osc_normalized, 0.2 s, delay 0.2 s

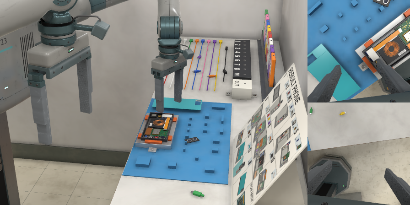R 523 -323 314, 0 0 -100, 0 -100 0, 128. L 456 323 51, 0 -1 -100, -23 -97 1, 87. Base. Camera 1047 -1011 768, -39 81 -44, 90 43 -1

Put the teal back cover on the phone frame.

[0.000, 0.002, 0.001, 0.000, 0.000, 0.000, -1.00, -0.004, 0.108, -0.058, -0.004, 0.001, 0.170, -0.35, 0.000, 0.000, 0.000]
